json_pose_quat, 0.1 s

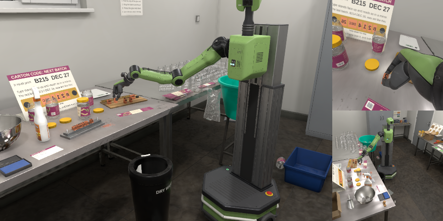R 633 -540 93, 36 4 -93, 14 -99 1, 5, tips 15 32 124, 16 59 126, 7 45 63, -11 42 56. Base. Camera 1341 1073 614, -53 -78 -33, -82 57 -1
{"arm": {"position": [0.633, -0.540, 0.093], "rotation": [0.008, -0.980, -0.070, -0.186], "gripper": 0.005, "thumb": [0.015, 0.032, 0.124], "index": [0.016, 0.059, 0.126], "middle": [0.007, 0.045, 0.063], "ring": [-0.011, 0.042, 0.056]}, "base": [0.000, 0.000, 0.000]}

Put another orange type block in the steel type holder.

{"arm": {"position": [0.642, -0.536, 0.093], "rotation": [0.009, -0.978, -0.092, -0.189], "gripper": 0.000, "thumb": [0.017, 0.046, 0.119], "index": [0.018, 0.044, 0.121]}}
